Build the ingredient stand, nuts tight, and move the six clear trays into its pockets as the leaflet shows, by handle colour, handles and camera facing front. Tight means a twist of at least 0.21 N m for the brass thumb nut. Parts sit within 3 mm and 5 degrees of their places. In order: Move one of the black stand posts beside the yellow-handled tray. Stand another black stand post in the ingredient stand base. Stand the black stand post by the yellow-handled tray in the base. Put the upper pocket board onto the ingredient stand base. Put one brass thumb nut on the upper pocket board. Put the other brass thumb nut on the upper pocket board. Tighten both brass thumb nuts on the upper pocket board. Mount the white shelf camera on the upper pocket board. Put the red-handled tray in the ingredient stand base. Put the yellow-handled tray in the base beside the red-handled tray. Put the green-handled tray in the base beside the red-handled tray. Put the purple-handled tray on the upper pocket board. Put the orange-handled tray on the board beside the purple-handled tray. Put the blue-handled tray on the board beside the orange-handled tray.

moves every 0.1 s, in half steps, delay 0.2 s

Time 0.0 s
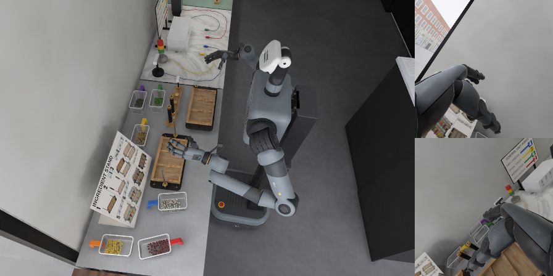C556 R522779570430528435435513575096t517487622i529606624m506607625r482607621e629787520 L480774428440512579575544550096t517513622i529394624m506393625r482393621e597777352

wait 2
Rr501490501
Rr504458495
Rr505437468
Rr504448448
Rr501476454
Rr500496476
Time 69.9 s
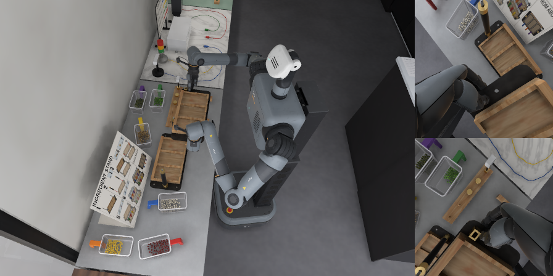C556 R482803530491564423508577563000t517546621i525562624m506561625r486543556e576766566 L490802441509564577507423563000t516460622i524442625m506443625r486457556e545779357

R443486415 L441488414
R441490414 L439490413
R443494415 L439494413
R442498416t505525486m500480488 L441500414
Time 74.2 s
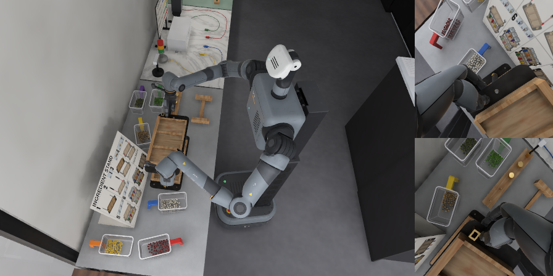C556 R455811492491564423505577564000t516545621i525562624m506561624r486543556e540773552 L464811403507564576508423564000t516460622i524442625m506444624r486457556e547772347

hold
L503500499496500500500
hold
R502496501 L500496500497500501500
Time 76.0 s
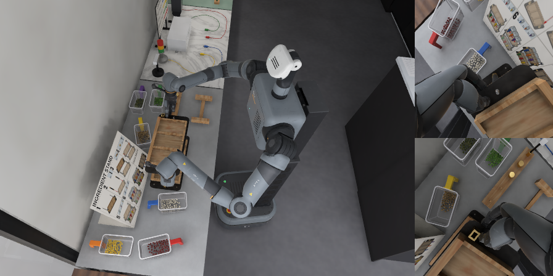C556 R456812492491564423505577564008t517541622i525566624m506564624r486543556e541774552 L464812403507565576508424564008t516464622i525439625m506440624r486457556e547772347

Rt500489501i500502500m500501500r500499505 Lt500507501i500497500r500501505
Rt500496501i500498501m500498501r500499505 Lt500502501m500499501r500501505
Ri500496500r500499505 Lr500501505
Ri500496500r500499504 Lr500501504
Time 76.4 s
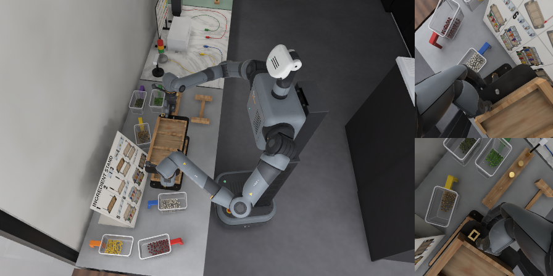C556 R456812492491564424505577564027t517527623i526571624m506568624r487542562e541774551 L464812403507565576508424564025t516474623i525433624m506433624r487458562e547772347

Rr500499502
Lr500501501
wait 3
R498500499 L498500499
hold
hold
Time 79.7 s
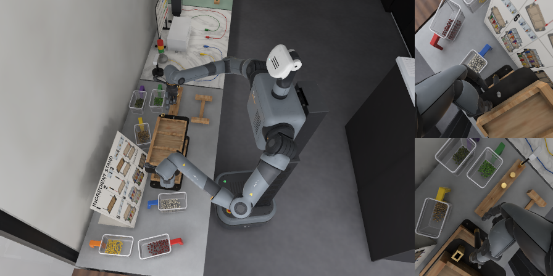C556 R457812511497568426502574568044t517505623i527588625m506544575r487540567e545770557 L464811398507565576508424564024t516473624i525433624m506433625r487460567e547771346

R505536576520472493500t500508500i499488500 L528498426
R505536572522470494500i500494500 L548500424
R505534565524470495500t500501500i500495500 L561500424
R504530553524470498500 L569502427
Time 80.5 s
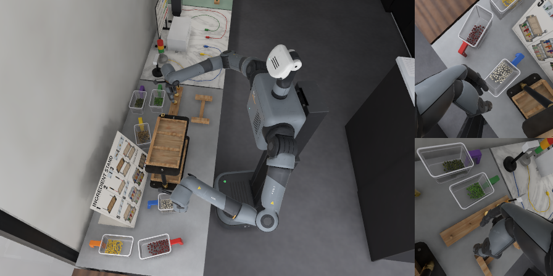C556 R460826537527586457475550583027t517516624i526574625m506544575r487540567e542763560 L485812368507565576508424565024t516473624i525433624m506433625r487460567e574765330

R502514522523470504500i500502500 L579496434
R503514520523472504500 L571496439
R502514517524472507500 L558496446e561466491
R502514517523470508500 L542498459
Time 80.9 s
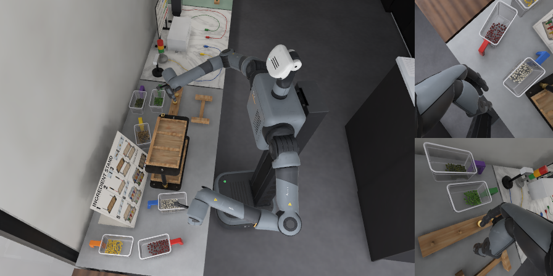C556 R460830544532593483453532582026t517517624i526575625m506544575r487540567e542761561 L503811353507565576508424564024t516473624i525433624m506433625r487460567e593758326

R502516517523470508500 L525500473
R502518517520470509500 L512500486
R503520520520470509500e515486513
R503524523521472512500 L500500500
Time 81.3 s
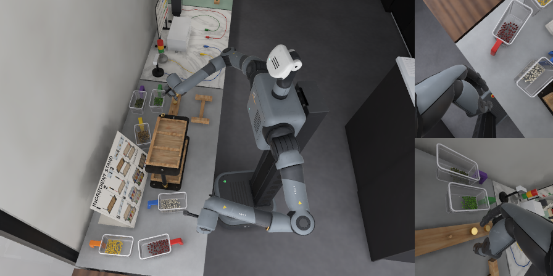C556 R460834549528596505433515573026t517517624i526575625m506544575r487540567e545760563 L508811347507565576508424564024t516473624i525433624m506433625r487460567e599755325

R503528520519472515500
R505534519517472514500
R504538518515476513500
R504536514510482510500
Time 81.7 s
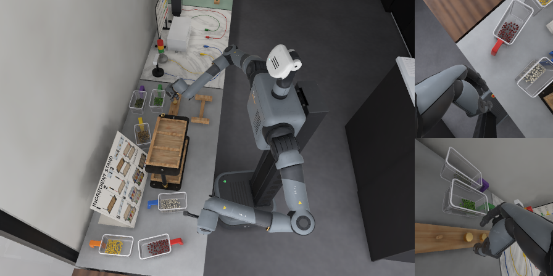C556 R460839553516596522420500559026t517517624i526575625m506544575r487540567e549759565 L508811348507565576508424564024t516473624i525433624m506433625r487460567e599754325

R502528508506488506500
R502518504502494504500
R500506500501498503500
hold
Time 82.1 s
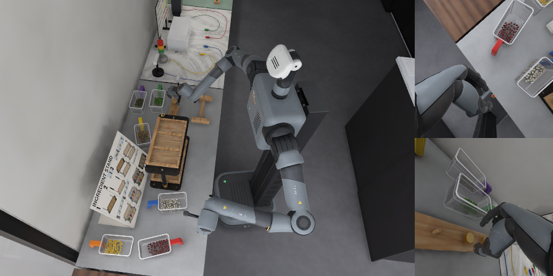C556 R461845555509595529414493551026t517517624i526575625m506544575r487540567e551761565 L508811348507565576508424564024t516473624i525433624m506433625r487460567e599754325

hold
R502510501
R503522502
R505536503
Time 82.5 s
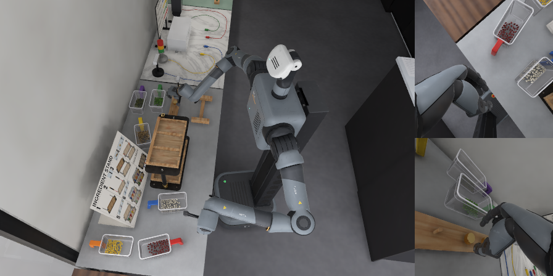C556 R461846556508595529414492551026t517517624i526575625m506544575r487540567e551761565 L508811347507565576508424564024t516473624i525433624m506433625r487460567e599754325

R504542505
R502538504
R501526503
R501512503
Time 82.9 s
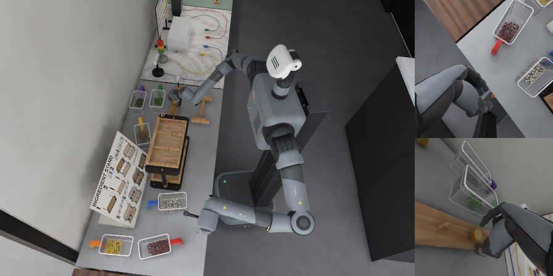C556 R462854556509595529414492551026t517517624i526575625m506544575r487540567e551766563 L508811348507565576508424564024t516473624i525433624m506433625r487460567e599754325

hold
hold
Rt500503500i500497500
R500500500t500505500i500495500
Ri500494500
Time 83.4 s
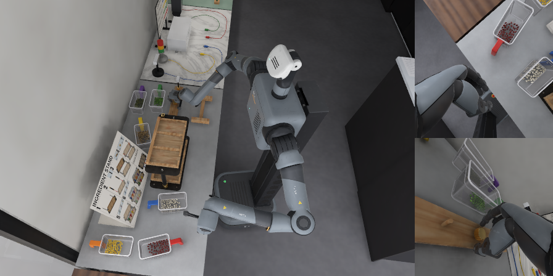C556 R462856557508595529414492551025t517517624i526574625m506544575r487540567e551767562 L508811348507565576508424564024t516473624i525433624m506433625r487460567e599754325

Rt500504500i500494500
Rt500504500i500494500
Rt499504500i499494500
Rt499504500i499494500
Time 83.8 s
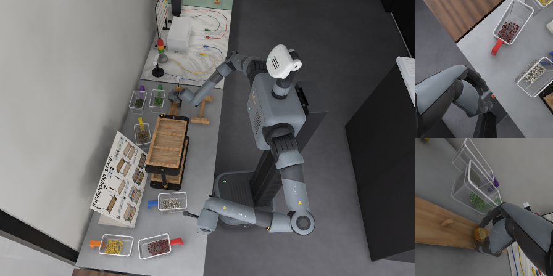C556 R462856557508595529414492551017t517523624i525567625m506544575r487540567e551767562 L508811348507565576508424564024t516473624i525433624m506433625r487460567e599754325

Rt500504500i500500499
Rt501503499i500496498
Rt501508498i499490497m500500497r500500498
Rt502513497i499485496r500500497
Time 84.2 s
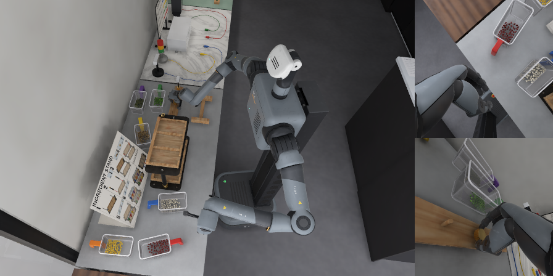C556 R462856557508595529414492551013t517525624i525565625m506544575r487540567e551767562 L508811348507565576508424564024t516473624i525433624m506433625r487460567e599754325

Rt502514497i499485496m500500497
Rt502515496m500500497r500500497
Rm500500497r500500497
Ri499486495m500500497
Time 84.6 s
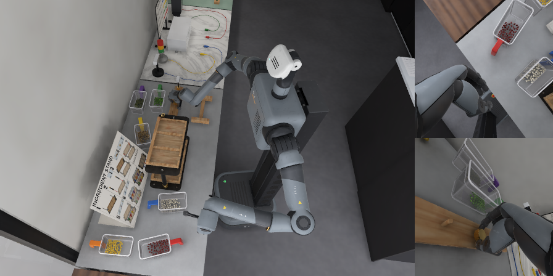C556 R462856557508595529414492551011t516526623i525563625m506544571r487540563e551767562 L508811348507565576508424564024t516473624i525433624m506433625r487460567e599754325

Rm500500497r500500497
hold
R500498500t504514497m500500497r500501497
R500488500
R501472498m500500497r500501498
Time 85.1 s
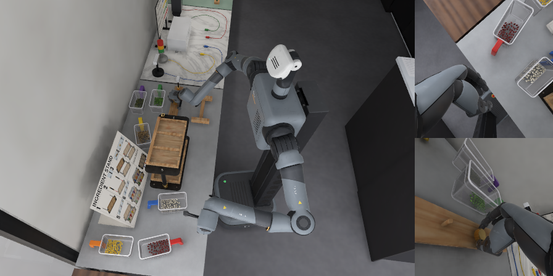C556 R462856557508595529414492551011t515526623i525563625m506544567r487540559e551767562 L508811348507565576508424564024t516473624i525433624m506433625r487460567e599754325

R501448494e501466519
R499426486500498500500
R497412469500496500500m500501499r500501499
R499410449501494498500
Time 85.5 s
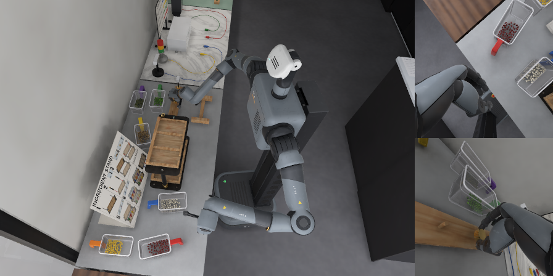C556 R462848556508595529414492550011t516526623i525563625m506544564r487541557e552760566 L508811348507565576508424564024t516473624i525433624m506433625r487460567e599754325

R495412435501494498500
R495416428501494498500
R493422423500494500500e474486497
R494426418500494500500
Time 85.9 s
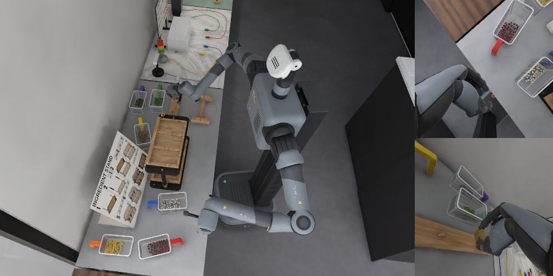C556 R461829544507595530412492547012t516526623i525563625m506545563r486542556e551755568 L508811348507565576508424564024t516473624i525433624m506433625r487460567e599754325

R493428415499494497500
R492432413499492497500
R490440409500492500500
R490446405500494500500
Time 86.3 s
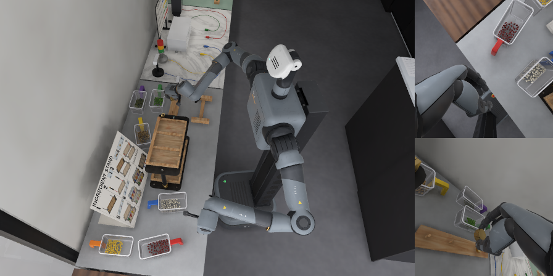C556 R460812526506595530410492542012t516526623i525563625m506545563r486542556e543755564 L508811348507565576508424564024t516473624i525433624m506433625r487460567e599754325

R492454401500494500500e440522452
R493462399500494500500e438520444
R493468395500494500500e438522435
R494474393e438520428
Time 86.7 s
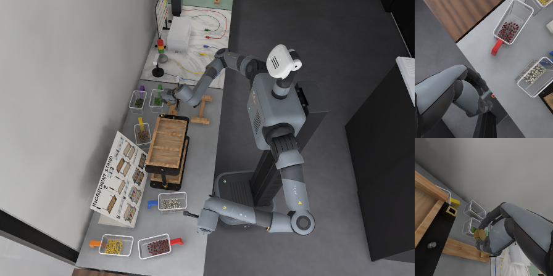C556 R458801505504595530408492537012t516526623i525563625m506545563r486542556e531761554 L508811348507565576508424564024t516473624i525433624m506433625r487460567e599754325

R495480391500496500500
R495486391500496500500
R495490391498496499500
R498492391498496499500
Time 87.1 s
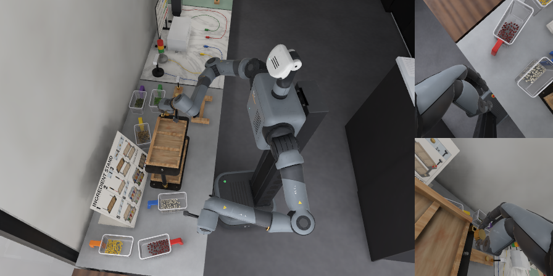C556 R457796481503595531406492534012t516526623i525563625m506545563r486542556e518765537 L508811348507565576508424564024t516473624i525433624m506433625r487460567e599754325

R498496391500496500500e456488415
R497498392499496502500t505515496e455472417
R497500392e465476411
R498504391498496499500e478486405
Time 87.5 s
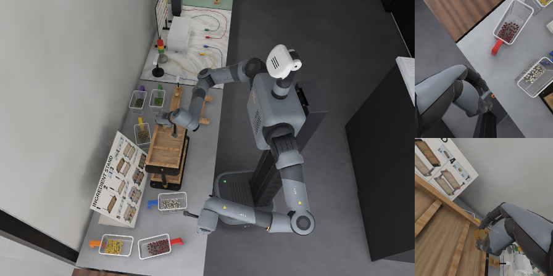C556 R456795457502595531406492532012t516526623i525563625m506545563r486542556e508763517 L508811348507565576508424564024t516473624i525433624m506433625r487460567e599755325

R498506391e487488401
R498508391499496502500t502515496
R500510392499496502500e498474402
R499514393e497452404
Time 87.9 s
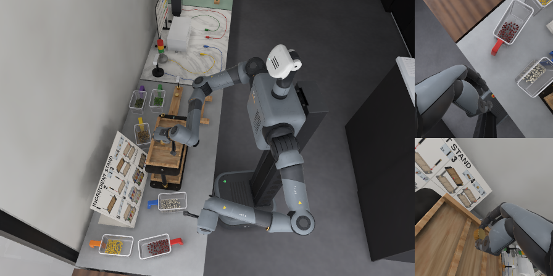C556 R455796430502595531405492530012t518526623i525563625m506545563r486542556e505760495 L508811347507565576508424564024t516473624i525433624m506433625r487460567e599754325

R497518404497498501500e504452412
R497522420497496501500e516472424
R500522447
R499518474
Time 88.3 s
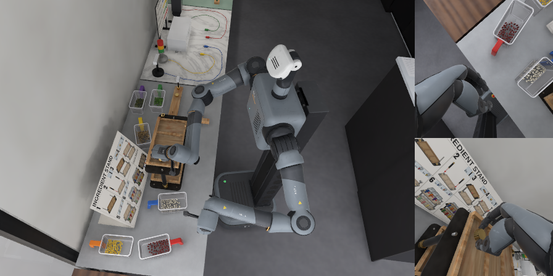C556 R455800409501595531404492528012t517526623i525563625m506545563r486542556e507751475 L508811347507565576508424564024t516473624i525433624m506433625r487460567e599754325

R498512492
hold
hold
hold
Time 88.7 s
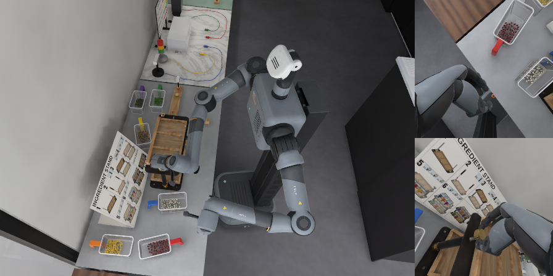C556 R455803405501595531404492527012t517526623i525563625m506545563r486542556e509751470 L508811347507565576508424564024t516473624i525433624m506433625r487460567e599754325

R506502501
R511506501
hold
hold
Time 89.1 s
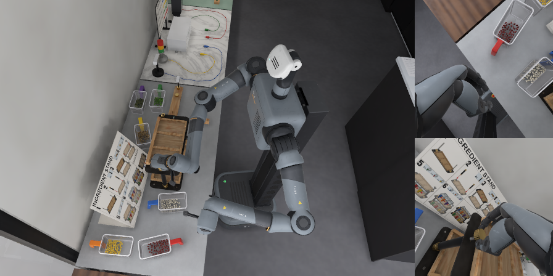C556 R456803405501595530404492527012t517526623i525563625m506545563r486542556e509752471 L508811347507565576508424564024t516473624i525433624m506433625r487460567e599754325

hold
hold
R500502500
R500506500
R501510503
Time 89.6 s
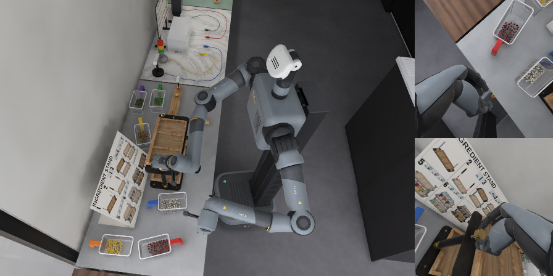C556 R456804405501595530404492527012t517526623i525563625m506545563r486542556e509752471 L508811347507565576508424564024t516473624i525433624m506433625r487460567e599754325

R501510503
R500510500e498496499
R501510498e499494497
hold
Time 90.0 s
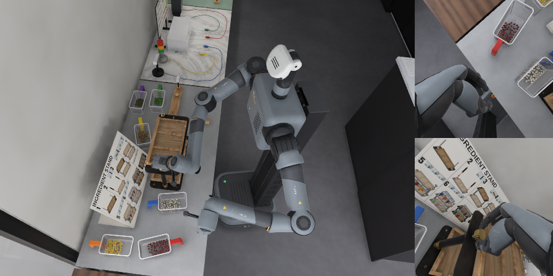C556 R456806406501595530404492527012t517526623i525563625m506545563r486542556e509753471 L508811348507565576508424564024t516473624i525433624m506433625r487460567e599755325

hold
hold
Rt501507499i499492498
Rt500499500i500499500
Ri500501500
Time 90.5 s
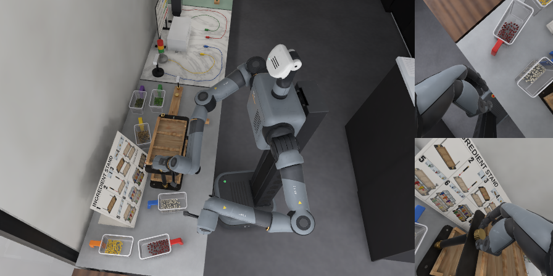C556 R456807406501595530404492527014t516525623i525564625m506545563r486542556e509752471 L508811348507565576508424564024t516473624i525433624m506433625r487460567e599754325

Rt500499500i500501500
Rt500498500i500502500
Rt500497500i500502500
Rt501494500i501508499m500499504r500499504
Rt501497500i501507499m500498507r500498506
Rm500498507r500498507
Ri500501500m500500506r500499506
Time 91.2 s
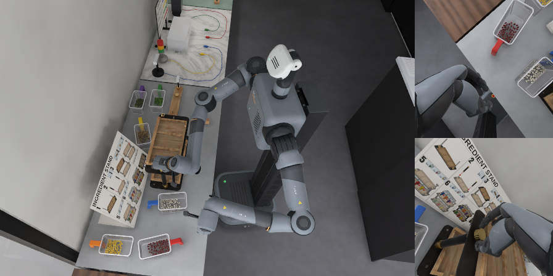C556 R456807405501595530404492527020t517520623i526570625m506544566r487542558e509752471 L508811347507565576508424564024t516473624i525433624m506433625r487460567e599754325

Rm500501505r500500504
hold
Rm500500502r500500501
Rr500500501
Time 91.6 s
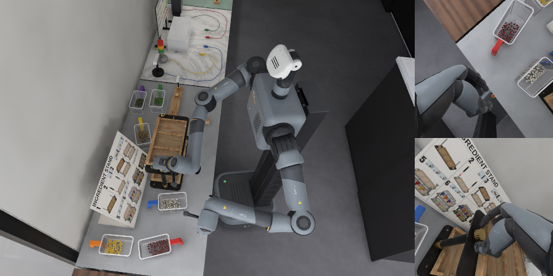C556 R456807405501595530404492527022t517520623i526573625m506544574r487540566e509752471 L508811347507565576508424564024t516473624i525433624m506433625r487460567e599754325

hold
R500494500t500498500i500502500
R501484498
R499470497
R499458495
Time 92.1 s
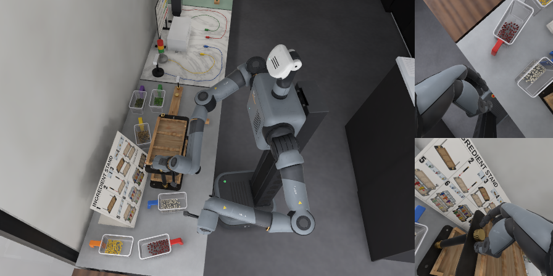C556 R456805405501595530404492527024t517519623i526574625m506544575r487540567e509752471 L508811347507565576508424564024t516473624i525433624m506433625r487460567e599754325

R494458506
R488464525502498501500
R478472552e471480555
R468480576500498500500e467484578
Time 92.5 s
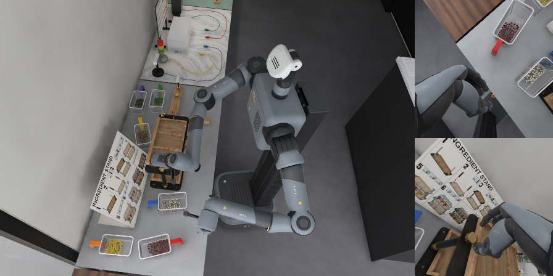C556 R455797407500595530404492526025t517518623i526575625m506544575r487540567e506749474 L508811347507565576508424564024t516473624i525433624m506433625r487460567e599754325

R464486592499496497500e472492590
R465490598
R467492599500498500500
R469494600
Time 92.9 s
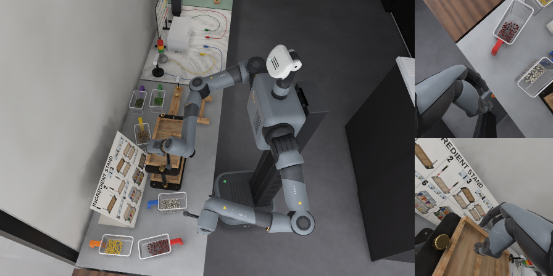C556 R447793426500595530403492524025t517518623i526575625m506544575r487540567e500747492 L508811348507565576508424564024t516473624i525433624m506433625r487460567e599754325

R470494601502498501500
R474496603501496498500e506490591
R480500604501496498500e512486592
R486500605500496500500e520492590
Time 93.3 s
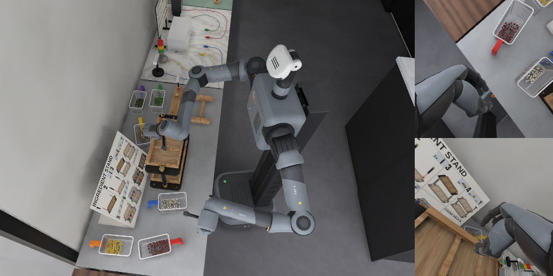C556 R441792447499595530403492522025t517518623i526575625m506544575r487540567e500746513 L508811347507565576508424564024t516473624i525433624m506433625r487460567e599755325

R494500604e527492589
R501500604500498500500e535490589
R508504603500496500500e542488588
R517510604500496500500e549482588
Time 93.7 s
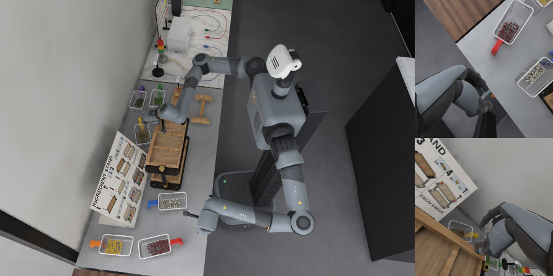C556 R439792471498595530402492519025t517518623i526575625m506544575r487540567e506744533 L508811348507565576508424564024t516473624i525433624m506433625r487460567e599754325

R523516601501496498500
R527520598501496498500
R530526597500496500500
R531532596
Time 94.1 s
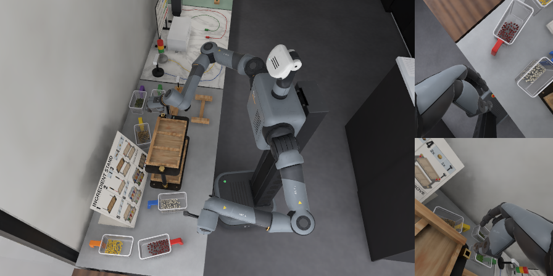C556 R444796496497595530402492515025t517518623i526575625m506544575r487540567e518740551 L508811348507565576508424564024t516473624i525433624m506433625r487460567e599755325

R530538593500498500500
R528542592501498498500
R526546591501498498500e555472536
R527548589500498500500e554470531
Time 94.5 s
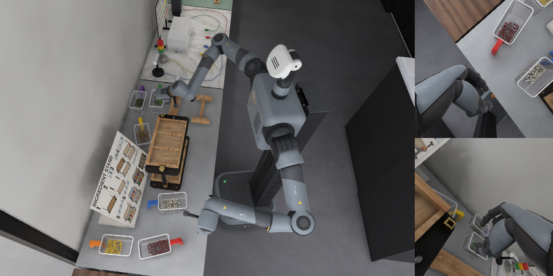C556 R449804514497595530401492514025t517518623i526575625m506544575r487540567e533736564 L508811348507565576508424564024t516473624i525433624m506433625r487460567e599754325

R526550588500498500500e550474526 Le500502500
R524552587500498500500
R523554589500498500500
R521554588
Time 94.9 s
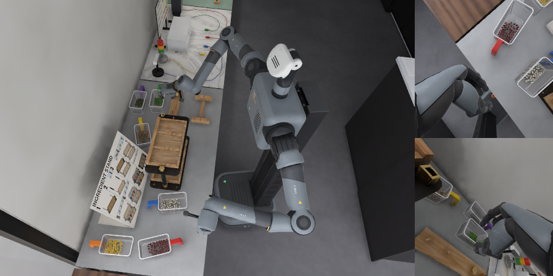C556 R455815533497595530401493512025t517518623i526575625m506544575r487540567e543731570 L508811348507565576508424564024t516473624i525433624m506433625r487460567e599755325

R522558586500498500500
R522558586
R521560584499498502500
R520562583
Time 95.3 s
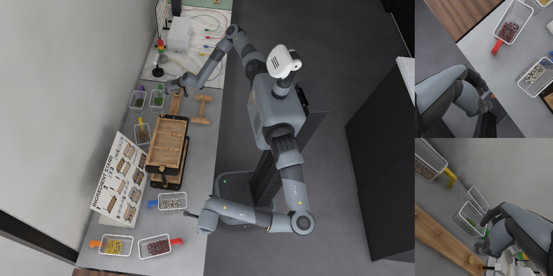C556 R460827552496595530401493511025t517518623i526575625m506544575r487540567e550730572 L508811348507565576508424564024t516473624i525433624m506433625r487460567e599754325

R518562574
R513558562
R510546547
R506532526
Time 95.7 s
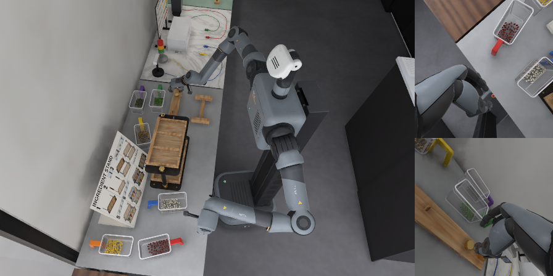C556 R463841569495595530401492510025t517518623i526575625m506544575r487540567e552735573 L508811348507565576508424564024t516473624i525433624m506433625r487460567e599754325

R503518511e497510498
R501508503
hold
hold
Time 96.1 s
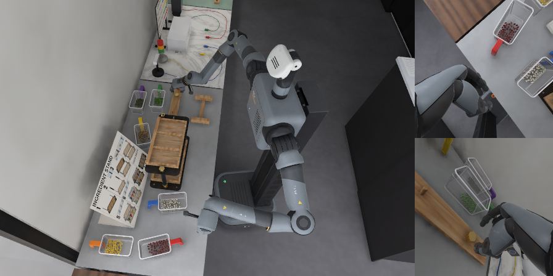C556 R464846573495595530401492510025t517518623i526575625m506544575r487540567e552738572 L508811348507565576508424564024t516473624i525433624m506433625r487460567e599755325

hold
R499508502
R496518502
R495534504
R497544505
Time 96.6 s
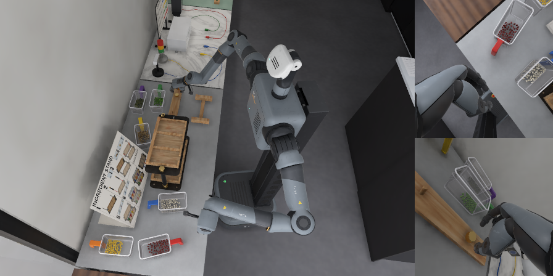C556 R464848573495595530401492510025t517518623i526575625m506544575r487540567e552740572 L508811348507565576508424564024t516473624i525433624m506433625r487460567e599755325

R499538506
R500524504
R501512503
hold
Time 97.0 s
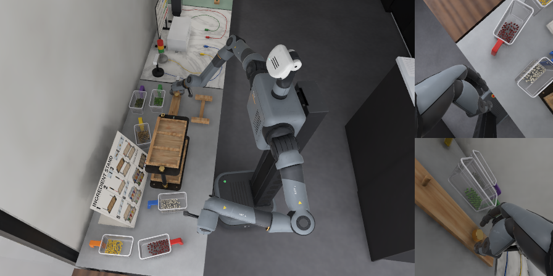C556 R463855574495595530401492510025t517518623i526575625m506544575r487540567e551747570 L508811348507565576508424564024t516473624i525433624m506433625r487460567e599755325

hold
hold
Rt500503500i500498500
Rt500505500i500496500
Ri500496500
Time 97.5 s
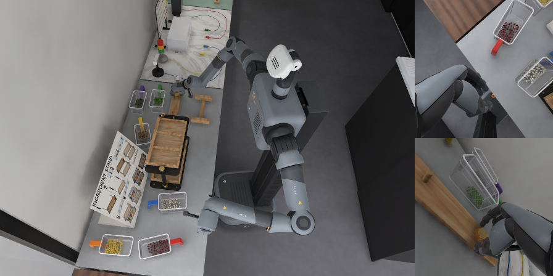C556 R463856574495595530401492510024t517519623i526574625m506544575r487540567e551748570 L508811348507565576508424564024t516473624i525433624m506433625r487460567e599755325

Rt500504500i500496500
Rt500504500i500496500
Ri500496500
Rt500503500i500496500
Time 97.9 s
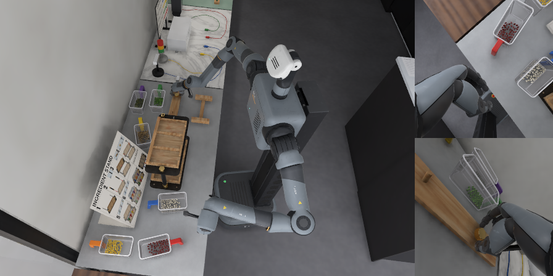C556 R463856574495595530401492510016t517524623i526569625m506544575r487540567e551748570 L508811348507565576508424564024t516473624i525433624m506433625r487460567e599755325

Rt500504500i500496500
Ri500501500
Rt500502499i500497499
Rt500507498i499492498m500500498r500500498
Rt501511497i499486496m500500497r500500497
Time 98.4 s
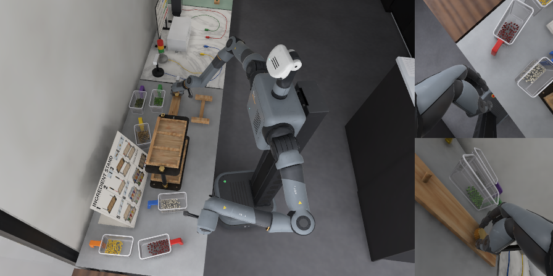C556 R463856574495595530401492510012t517527624i525568625m506544575r487540567e551747570 L508811348507565576508424564024t516473624i525433624m506433625r487460567e599755325

Rt501513497i499486496m500500497
Rt502513497m500500497r500500497
Rt503514497i499487496m500500497r500500497
Rm500500497
